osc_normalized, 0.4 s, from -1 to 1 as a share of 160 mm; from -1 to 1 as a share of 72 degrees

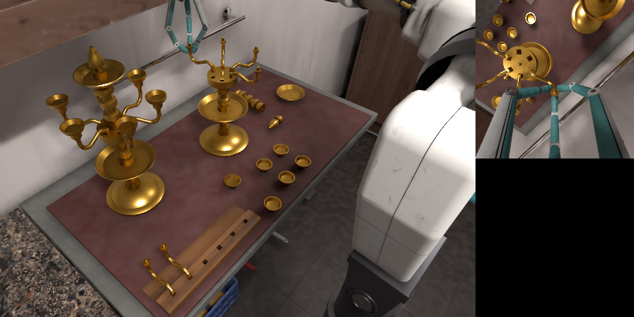R 720 -200 308, -3 2 -100, 96 28 -2, 9, tips 0 -11 198, 10 5 198, -8 5 198. Base. Camera -21 364 791, 50 -51 -70, -71 -70 1

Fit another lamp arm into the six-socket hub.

[-0.003, 0.001, -0.031, 0.000, 0.000, 0.000, 0.78, 0.000, 0.000, 0.000, 0.000, 0.000, 0.000, 0.000, 0.000, 0.000, 0.000, 0.000, 0.000]
